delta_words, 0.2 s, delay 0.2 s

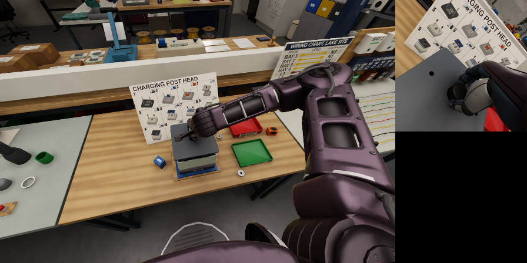R -18 458 340, 0 100 0, -27 0 96, 25, tips 13 23 104, 20 61 106, 5 60 105, -8 34 48, -18 34 44. Base. Head -13 52. Camera 644, 0 78 62, 100 0 0

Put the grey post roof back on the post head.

R right 3 down 6 away 1 ccw 1 tipleft 2 close 15t504532486i498482494m500484494r500500501l500500500 B500500500
